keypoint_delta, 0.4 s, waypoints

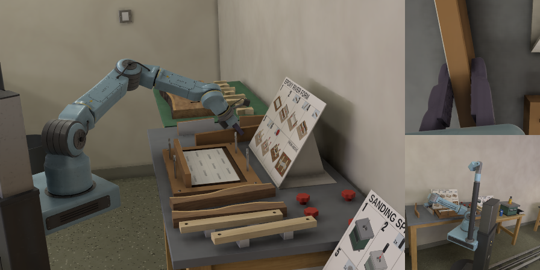R 119 648 2027, 56 81 18, 30 0 -95, 18. Base. Camera 693, -1 31 95, 100 5 0

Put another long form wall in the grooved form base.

R500406488502499490493499524 B500500500
